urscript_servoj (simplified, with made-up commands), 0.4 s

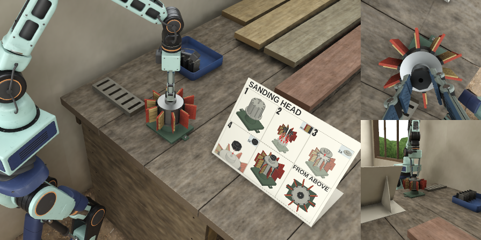R joints 30 31 -16 95 11 55 11, 419 -343 177, 1 0 -100, -87 -49 -1, 36. Torso joints 364. Base. Camera -578 -928 1105, 65 35 -68, 50 -87 3
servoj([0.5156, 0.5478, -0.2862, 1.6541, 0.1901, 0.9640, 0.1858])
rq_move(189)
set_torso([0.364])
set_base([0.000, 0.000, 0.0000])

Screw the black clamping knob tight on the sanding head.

servoj([0.3827, 0.5888, -0.4754, 1.6382, 0.3153, 1.0072, 0.9347])
rq_move(207)
